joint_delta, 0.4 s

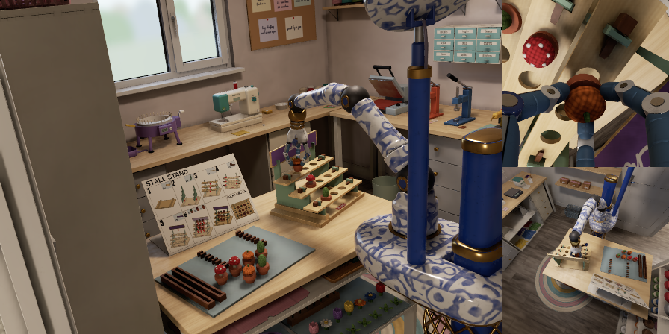R joints 6 44 4 61 -1 70 -16, 652 -12 1016, 8 2 -100, 97 24 8, 34, tips 0 -26 146, 21 12 146, -22 13 146. Torso joints 536. Base. Camera -786 1147 1661, 79 -51 -33, -57 -82 -10

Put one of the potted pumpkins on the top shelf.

R501504505524505458495485t500510496i487493494m514494494 B500500500
